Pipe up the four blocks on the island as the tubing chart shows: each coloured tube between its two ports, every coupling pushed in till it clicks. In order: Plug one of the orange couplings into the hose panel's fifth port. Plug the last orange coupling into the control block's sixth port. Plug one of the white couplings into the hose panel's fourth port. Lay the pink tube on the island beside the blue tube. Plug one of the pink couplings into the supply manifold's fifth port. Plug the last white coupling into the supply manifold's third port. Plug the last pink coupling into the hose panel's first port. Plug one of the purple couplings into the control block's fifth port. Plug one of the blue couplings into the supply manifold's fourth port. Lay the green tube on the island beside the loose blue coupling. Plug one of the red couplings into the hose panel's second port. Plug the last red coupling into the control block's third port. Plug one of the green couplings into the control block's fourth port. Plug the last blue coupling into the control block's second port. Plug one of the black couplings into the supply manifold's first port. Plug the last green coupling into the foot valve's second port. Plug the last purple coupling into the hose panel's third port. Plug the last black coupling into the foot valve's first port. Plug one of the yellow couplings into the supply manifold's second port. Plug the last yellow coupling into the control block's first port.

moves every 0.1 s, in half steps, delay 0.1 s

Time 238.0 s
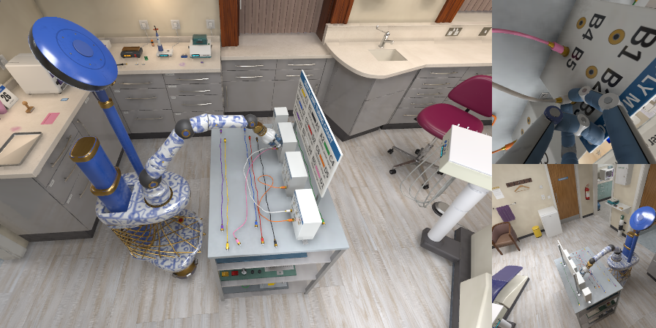C549 R547737490569572506572431507018t500528602i511496643m489496643e426685464

R483496497
hold
hold
hold
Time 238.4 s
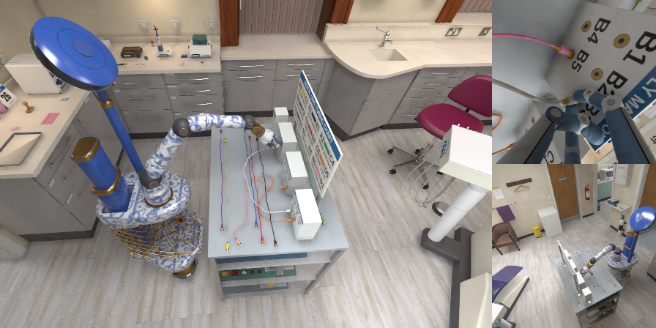C549 R546738490569572506572431507018t500529602i511501645m489501645e424684464

Ri510506499m490506499
Rt500500501
Ri510505499m490505499
Ri505504502m494504502
Ri498502502m501502502
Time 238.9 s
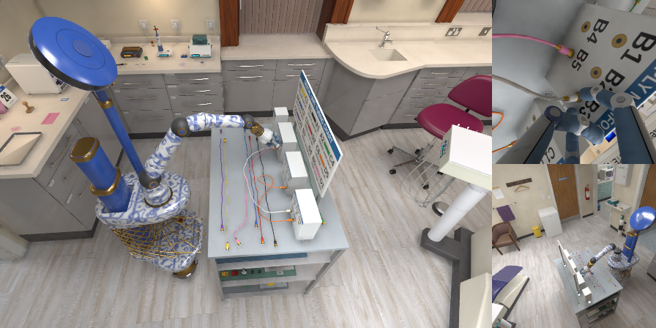C549 R545737490569572506572431507031t500529603i520506643m481507643e424684464

R500500500i495501503m504501503
hold
Ri497500501m503500501
Ri498500500
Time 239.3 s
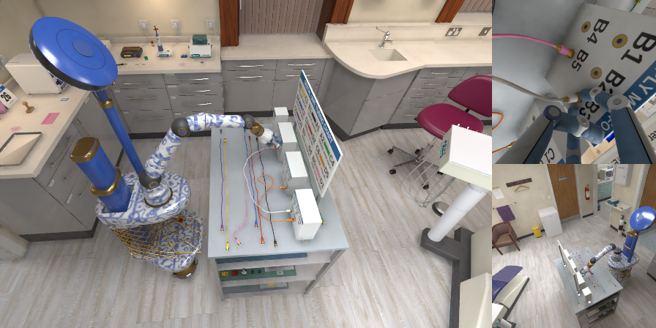C549 R545737490569572506572431507028t500529603i517508647m483508646e424684464

hold
Rm501500500
hold
R497496499
R484478495
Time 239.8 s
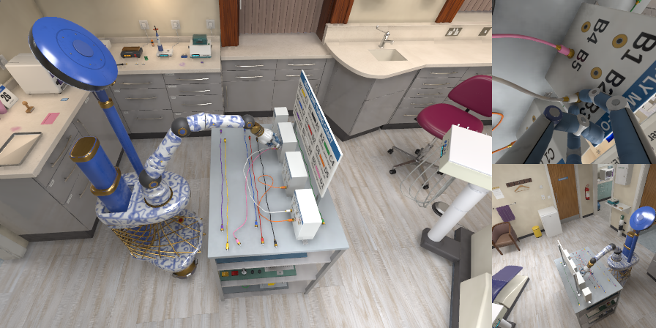C549 R545737490569572506572431507026t500529603i515508647m485508646e424684464

R470462484500502500500
R456462455500510500500
R449474427500518500500
R448482408500522500500
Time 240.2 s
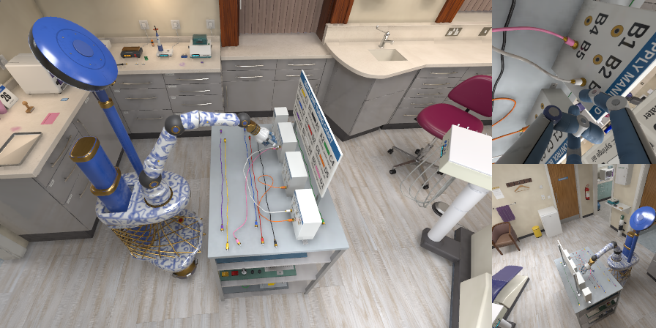C549 R538731483569572503572430503026t500529603i515508647m485508646e418679462

R451488400498526501500
R454494398499528503500
R455496395500528500500
R459498393500526500500
